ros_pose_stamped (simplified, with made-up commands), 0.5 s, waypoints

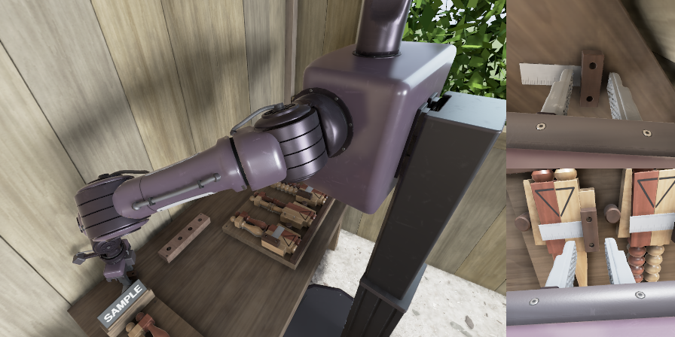R 290 -281 932, 0 0 -100, -17 99 0, 31. L 513 488 818, 11 1 -99, 82 -56 9, 38. Base. Camera -122 496 1546, 58 -56 -59, -72 -69 -6
right_pose: {position: {x: 0.2898, y: -0.2807, z: 0.9316}, orientation: {x: 0.084, y: -0.996, z: -0.002, w: 0.000}}
right_gripper: {position: 0.0306}
left_pose: {position: {x: 0.5128, y: 0.4882, z: 0.8176}, orientation: {x: 0.882, y: 0.468, z: 0.054, w: 0.021}}
left_gripper: {position: 0.0376}
base: {forward: 0.0000, left: 0.0000, turn_left: 0.000}

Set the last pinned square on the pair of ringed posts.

right_pose: {position: {x: 0.2901, y: -0.2806, z: 0.9315}, orientation: {x: 0.084, y: -0.996, z: 0.001, w: 0.000}}
left_pose: {position: {x: 0.5126, y: 0.4888, z: 0.8172}, orientation: {x: 0.882, y: 0.468, z: 0.057, w: 0.017}}
left_gripper: {position: 0.0000}
base: {forward: 0.0000, left: -0.0001, turn_left: 0.000}
